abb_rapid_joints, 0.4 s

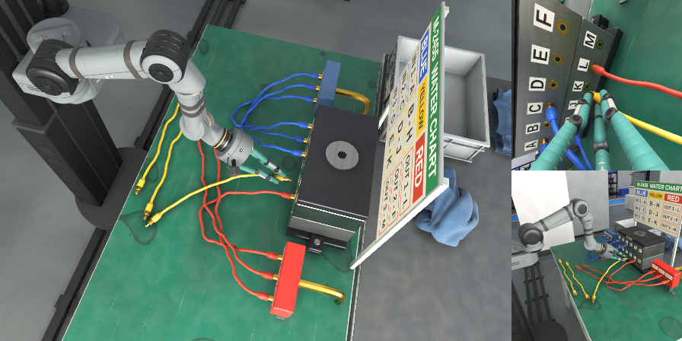R joints 55 -60 65 112 23 -60 -134, 714 -99 75, 82 -1 -58, -30 -86 -41, 21. Torso joints 829. Base. Camera 717 -647 1081, -6 48 -88, 97 23 6
MoveAbsJ [54.9,-60.5,65.1,111.8,22.6,-60.4,-133.9], vmax, fine, tool0;
g_MoveTo 20.8;
Set_torso [829.1];
Set_base [0.0,0.0,0.0];

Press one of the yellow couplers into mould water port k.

MoveAbsJ [54.6,-60.1,65.4,111.3,22.3,-60.1,-134.1], vmax, fine, tool0;
g_MoveTo 10.3;
